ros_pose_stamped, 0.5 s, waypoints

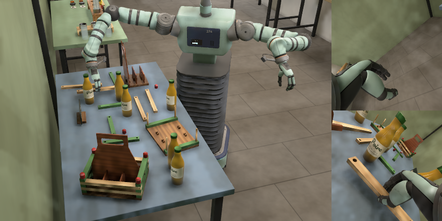R 479 -524 38, 0 0 -100, 88 48 0, 15, tips 13 24 105, 17 52 105, 4 52 106. L 472 444 162, 0 0 -100, -70 -72 0, 34, tips 13 -16 104, 18 -63 106, 3 -63 105. Base. Camera 2094 238 1019, -82 -19 -54, -22 97 -1
right_pose: {position: {x: 0.4785, y: -0.5237, z: 0.0381}, orientation: {x: 0.509, y: 0.861, z: -0.001, w: 0.001}}
right_gripper: {position: 0.0148}
right_thumb: {thumb_x: 0.0131, thumb_y: 0.0244, thumb_z: 0.1047}
right_index: {index_x: 0.0174, index_y: 0.0520, index_z: 0.1052}
right_middle: {middle_x: 0.0037, middle_y: 0.0516, middle_z: 0.1057}
left_pose: {position: {x: 0.4722, y: 0.4444, z: 0.1623}, orientation: {x: 0.927, y: -0.375, z: -0.001, w: 0.001}}
left_gripper: {position: 0.0344}
left_thumb: {thumb_x: 0.0129, thumb_y: -0.0158, thumb_z: 0.1043}
left_index: {index_x: 0.0176, index_y: -0.0627, index_z: 0.1057}
left_middle: {middle_x: 0.0033, middle_y: -0.0628, middle_z: 0.1053}
base: {forward: 0.0000, left: 0.0000, turn_left: 0.000}

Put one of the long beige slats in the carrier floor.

right_pose: {position: {x: 0.4734, y: -0.4845, z: 0.1730}, orientation: {x: 0.623, y: 0.782, z: 0.001, w: 0.000}}
right_gripper: {position: 0.0002}
right_thumb: {thumb_x: 0.0142, thumb_y: 0.0414, thumb_z: 0.0996}
right_index: {index_x: 0.0169, index_y: 0.0435, index_z: 0.1025}
right_middle: {middle_x: 0.0041, middle_y: 0.0450, middle_z: 0.1027}
left_pose: {position: {x: 0.4717, y: 0.4447, z: 0.1624}, orientation: {x: 0.927, y: -0.375, z: 0.000, w: 0.002}}
left_gripper: {position: 0.0345}
left_thumb: {thumb_x: 0.0128, thumb_y: -0.0152, thumb_z: 0.1042}
left_index: {index_x: 0.0176, index_y: -0.0628, index_z: 0.1057}
left_middle: {middle_x: 0.0033, middle_y: -0.0629, middle_z: 0.1053}
